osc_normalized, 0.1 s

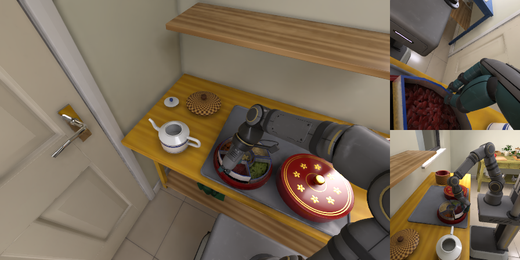R 295 211 892, 12 4 -99, -93 36 -10, 0, tips 12 33 104, 18 42 105, 2 42 104. Base. Camera 7 193 1439, 56 28 -78, 45 -89 0

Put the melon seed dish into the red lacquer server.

[-0.002, 0.000, -0.023, 0.000, 0.000, 0.000, 1.00, 0.000, 0.000, 0.000, 0.000, 0.000, 0.000, 0.000, 0.000, 0.000, 0.000, 0.000, 0.000]
